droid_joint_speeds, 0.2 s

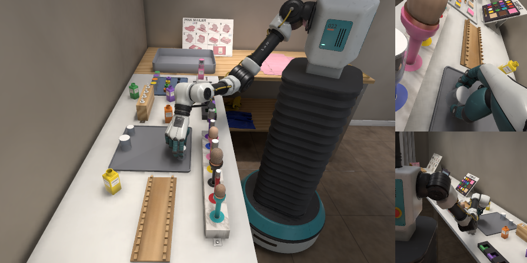R joints 29 24 74 35 -68 -23, 575 -381 36, 0 0 -100, 97 25 0, 33, tips 15 22 125, 24 70 125, 6 70 126, -10 40 66, -22 39 60. Torso joints 375. Base. Camera 1169 5 620, -72 -39 -57, -49 87 3

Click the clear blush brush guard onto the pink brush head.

[0.00, 0.00, 0.00, 0.00, 0.00, 0.00, 0.82, 0.000, -0.003, 0.001, 0.000, 0.006, 0.001, 0.000, 0.006, 0.001, 0.000, 0.000, 0.000, 0.000, 0.000, 0.000, 0.000, 0.000, 0.000, 0.00]
